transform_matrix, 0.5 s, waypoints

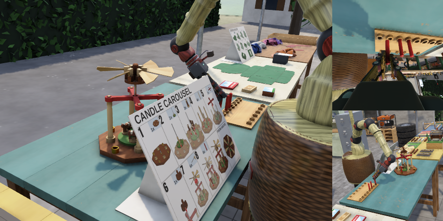R 289 -453 110, -71 10 -70, -15 -99 1, 12. Base. Camera 352 740 500, 13 -92 -38, -99 -16 5
matrix: 0.688 -0.148 -0.710 0.289 -0.108 -0.989 0.102 -0.453 -0.717 0.006 -0.697 0.110; gripper: 0.012
base: 0.000 0.000 0.000

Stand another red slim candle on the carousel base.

matrix: 0.736 -0.564 -0.374 0.451 -0.505 -0.826 0.251 -0.363 -0.451 0.004 -0.893 0.128; gripper: 0.000
